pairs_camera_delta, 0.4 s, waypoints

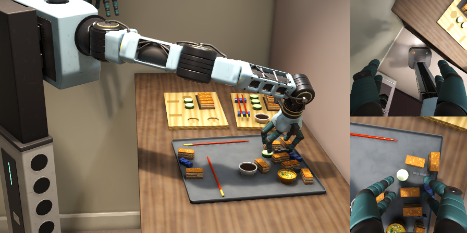R 314 82 1551, -13 71 70, 95 -11 29, 57, tips 19 -36 131, 19 37 131, -19 37 131, -19 -36 131. L -271 -402 1909, -2 90 43, 65 33 -69, 112, tips 19 66 131, 19 -66 131, -19 -66 131, -19 66 131. Base. Camera 789, 2 -90 -43

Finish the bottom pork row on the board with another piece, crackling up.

R: position x=+2 y=+10 z=+5 rotation rx=-0.5 ry=-0.1 rz=-0.3 thumb thumb_x=+0 thumb_y=+0 thumb_z=+0 index index_x=+0 index_y=+0 index_z=+0 middle middle_x=+0 middle_y=+0 middle_z=+0 ring ring_x=+0 ring_y=+0 ring_z=+0 | L: position x=+0 y=+0 z=+0 rotation rx=+0.0 ry=+0.0 rz=-0.1 | base forward=+0 left=+0 turn_left=+0.0
